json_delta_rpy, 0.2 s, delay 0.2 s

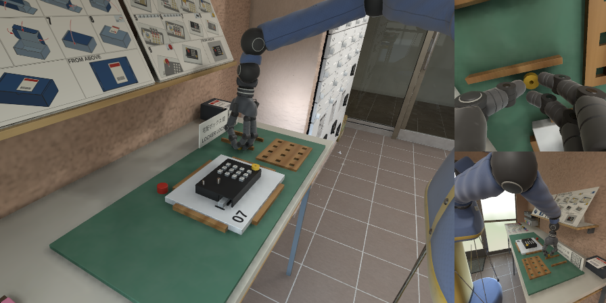R 719 -409 37, -1 16 -99, -96 28 6, 8, tips 0 -18 176, 15 20 178, -15 5 176. Base. Camera 289 493 522, 41 -79 -46, -87 -49 6

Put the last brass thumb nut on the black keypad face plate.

{"arm": {"position": {"x": -4.5, "y": 20.2, "z": 11.4}, "rotation": {"roll": -1.0, "pitch": -1.6, "yaw": 10.5}, "grip": 0.00, "thumb": {"thumb_x": 0.0, "thumb_y": -4.4, "thumb_z": 1.8}, "index": {"index_x": 0.0, "index_y": 2.4, "index_z": 0.5}, "middle": {"middle_x": 0.0, "middle_y": 2.5, "middle_z": 0.5}}}
